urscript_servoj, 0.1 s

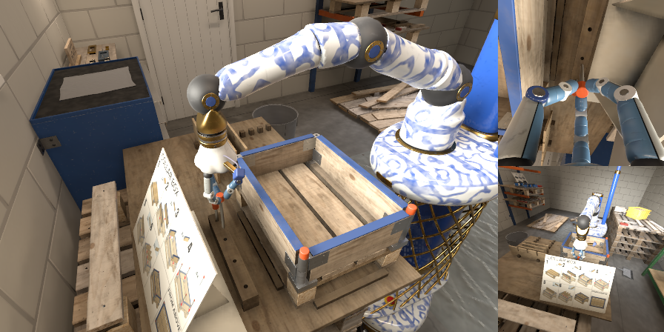R joints -1 59 -7 47 7 74 10, 689 -22 361, 1 1 -100, 96 -27 0, 14, tips 0 -13 147, 14 8 146, -14 8 147. Torso joints 585. Base. Camera 798 475 823, -28 -75 -60, -92 38 -4
servoj([-0.0089, 1.0273, -0.1229, 0.8216, 0.1209, 1.2909, 0.1815])
rq_move(230)
set_thumb([0.000, -0.013, 0.147])
set_index([0.014, 0.008, 0.146])
set_middle([-0.014, 0.008, 0.147])
set_torso([0.585])
set_base([0.000, 0.000, 0.0000])

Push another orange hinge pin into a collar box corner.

servoj([0.0181, 0.9535, -0.1373, 0.8015, 0.1221, 1.3971, 0.2106])
rq_move(254)
set_thumb([0.000, -0.004, 0.143])
set_index([0.003, 0.002, 0.141])
set_middle([-0.003, 0.000, 0.141])
set_base([0.000, 0.000, -0.0001])
